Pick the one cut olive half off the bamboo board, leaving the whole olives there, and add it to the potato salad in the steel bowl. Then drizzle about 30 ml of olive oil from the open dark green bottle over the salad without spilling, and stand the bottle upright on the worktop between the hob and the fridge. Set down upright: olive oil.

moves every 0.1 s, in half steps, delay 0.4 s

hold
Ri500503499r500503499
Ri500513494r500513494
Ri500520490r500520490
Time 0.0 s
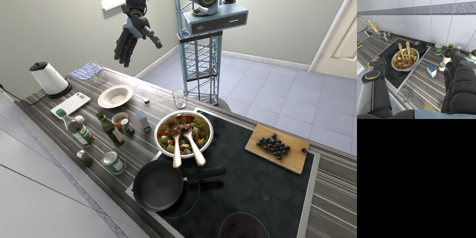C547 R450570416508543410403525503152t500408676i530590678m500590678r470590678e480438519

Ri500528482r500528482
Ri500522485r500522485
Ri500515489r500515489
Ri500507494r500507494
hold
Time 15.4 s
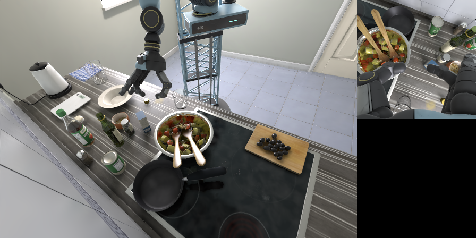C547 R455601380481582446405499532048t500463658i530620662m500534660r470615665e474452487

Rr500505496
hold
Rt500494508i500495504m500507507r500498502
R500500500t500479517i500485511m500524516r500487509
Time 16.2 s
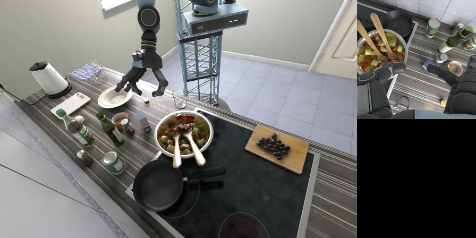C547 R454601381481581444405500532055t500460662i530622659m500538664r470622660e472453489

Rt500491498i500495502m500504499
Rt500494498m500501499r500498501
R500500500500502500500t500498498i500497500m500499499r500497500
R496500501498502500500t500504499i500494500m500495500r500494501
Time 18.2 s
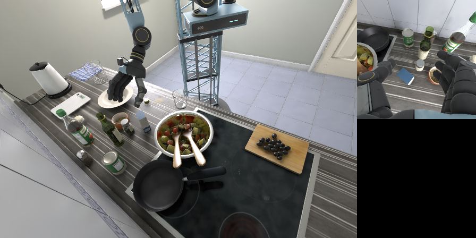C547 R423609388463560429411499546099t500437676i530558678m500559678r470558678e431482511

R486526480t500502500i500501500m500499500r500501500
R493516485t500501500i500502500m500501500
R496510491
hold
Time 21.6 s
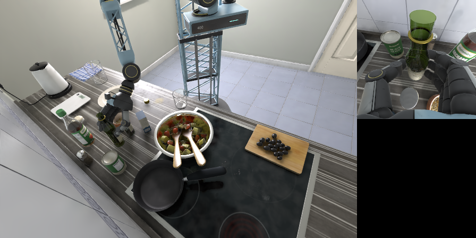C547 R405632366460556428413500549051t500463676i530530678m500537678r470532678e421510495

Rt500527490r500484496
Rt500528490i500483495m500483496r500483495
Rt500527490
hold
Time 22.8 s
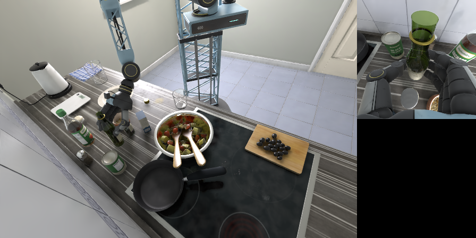C547 R405629365460556428413500548044t500467675i530529678m500535678r470532678e423507495

R552452483513476524500e544446477
R552476483513474526500e540460467
R552488483511474526500e538472466
R552494485511474526500
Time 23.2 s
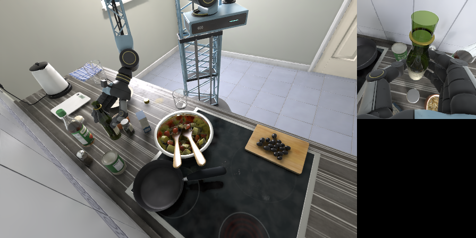C547 R411613364461555426409492542044t500467675i530529678m500535678r470532678e430492495

R552496485511474526500
R548498484513474526500
R546498485514476528500
R546498487512476528500
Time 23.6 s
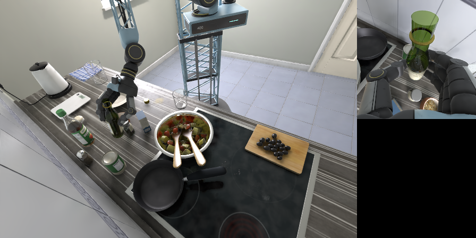C547 R422610360465555424407472523044t500467675i530529678m500535678r470531678e438485488

R544500487512476528500
R541500490512478528500
R540502488512478530500
R540502488514478530500
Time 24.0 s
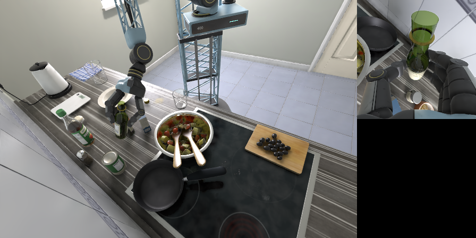C547 R431610357468555423412453503044t500467675i530529678m500535678r470531678e446481481

R536500489514478530500
R534500489512480530500
R537502491512480530500
R536502489512478530500
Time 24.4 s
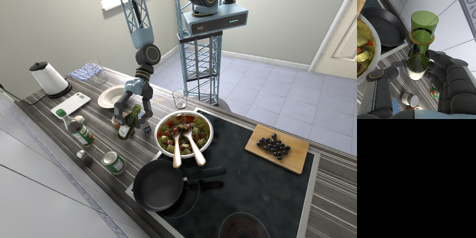C547 R439611354469556423424437485044t500467675i530529678m500535678r470531678e455478473

R536502489512478530500
R535502491512480530500
R535502491512480530500
R528500488512478530500
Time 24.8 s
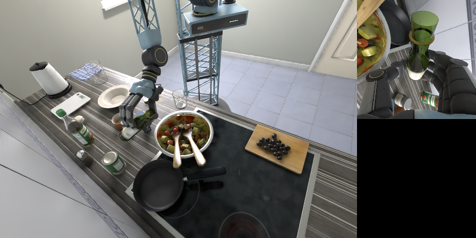C547 R447612351469556423442425469044t500467675i530529678m500535678r470531678e465475466

R520498488512478530500
R513496485512480530500
R511494485512480530500e534498479
R507494484510480531500e531498481
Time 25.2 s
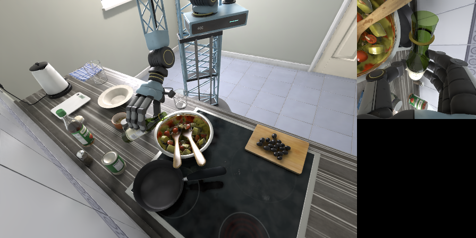C547 R453613349469556423464418455044t500467675i530529678m500535678r470531678e474474459

R502494487510480531500e533500481
R502494487509482527500e532498485
R504492489508486521500e526498489
R501494494505490513500e519498492
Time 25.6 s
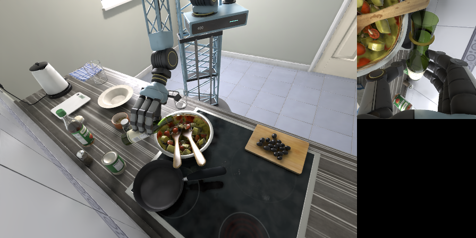C547 R455613346469556423489418444044t500467675i530529678m500535678r470531678e481473455

R500496498504494509500
hold
hold
hold
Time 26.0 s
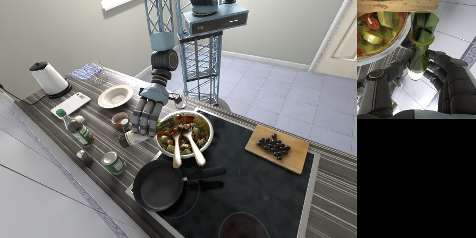C547 R455612344469556423508421439044t500467675i530529678m500535678r470531678e486473452

hold
hold
hold
hold
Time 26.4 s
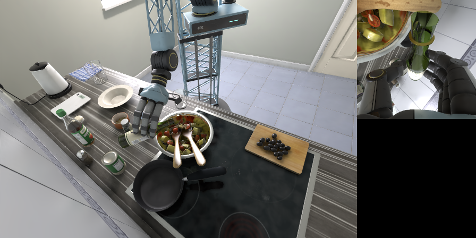C547 R455612344468556423510422439044t500467675i530529678m500535678r470531678e488473452

hold
hold
hold
hold
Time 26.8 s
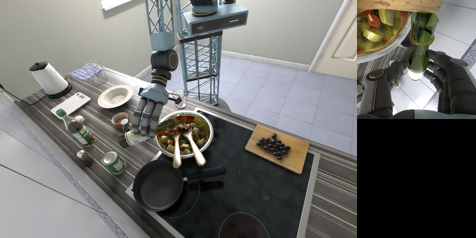C547 R455612344468556423510422439044t500467675i530529678m500535678r470531678e488473452

R502492498501496506500
R503488493502492510500
R505486493505490513500
R503488495505492513500
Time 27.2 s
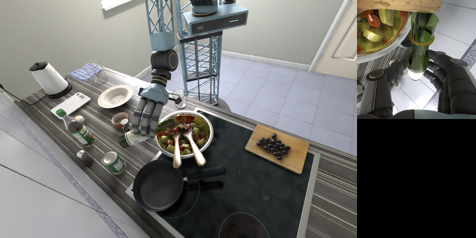C547 R455612344468556423510422439044t500467675i530529678m500535678r470531678e488473452

R503488495504492511500
R505490495504494509500
R502492498502496508500
hold
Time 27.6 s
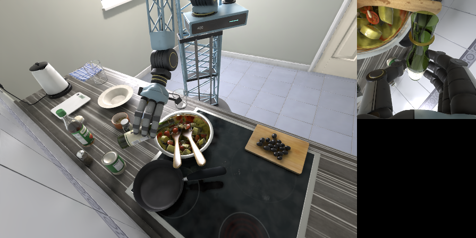C547 R456611342469556423519425437044t500467675i530529678m500535678r470531678e491472451

hold
hold
hold
R502496502500500500500
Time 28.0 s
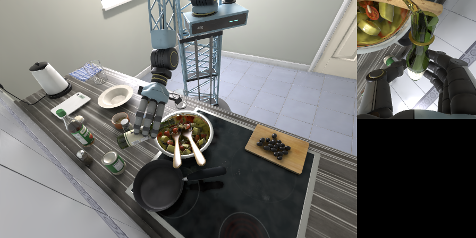C547 R456610341468556423525427437044t500467675i530529678m500535678r470531678e493471451

hold
hold
hold
hold
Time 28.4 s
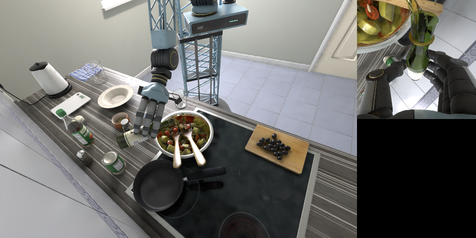C547 R456610341469556423525427437044t500467675i530529678m500535678r470531678e493471451

hold
hold
hold
hold
